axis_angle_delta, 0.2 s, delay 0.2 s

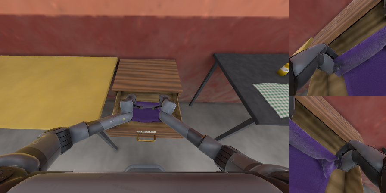R 593 -131 111, 15 -2 -99, 99 -2 15, 1, tips 17 43 121, 25 60 124, 6 61 124, -13 55 121. L 604 88 103, 15 -1 -99, -99 3 -15, 0, tips 16 -43 121, 25 -59 125, 6 -59 125, -13 -53 121. Base. Head 0 53. Camera 124 0 822, 61 0 -80, 0 -100 0

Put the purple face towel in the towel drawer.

right position: -2.0 0.1 -1.2; rotation: -0.01 0.99 0.16 2.4; gripper: 0.0; thumb: 0.4 2.1 -1.0; index: -0.1 -1.5 -0.6; middle: 0.0 -0.9 -0.4; ring: 0.0 0.0 0.0
left position: -1.9 0.1 -1.1; rotation: 0.01 1.00 0.00 2.2; thumb: 0.5 -2.2 -1.1; index: -0.1 1.6 -0.6; middle: 0.0 0.9 -0.4; ring: 0.0 0.0 0.0
base: 0.0 0.0 0.0
head: 0.1 0.0
